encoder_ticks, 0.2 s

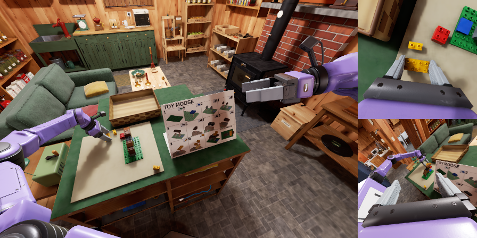R joints 113 60 88 98 140 72 -60, 490 -105 1314, -1 94 -33, 95 -10 -30, 94. L joints 89 70 63 60 108 66 -88, 538 554 876, 25 -26 -93, -72 -69 0, 63. Torso joints 803. Base. Camera 130 18 1522, 70 15 -70, 21 -98 0
3329,2732,3054,3162,3646,2868,1370,94,3056,2848,2768,2734,3278,2800,1048,63,803,0,0,2048

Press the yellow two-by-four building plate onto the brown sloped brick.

3330,2733,3054,3163,3646,2868,1370,94,3093,2865,2764,2757,3246,2826,1061,53,803,0,0,2048
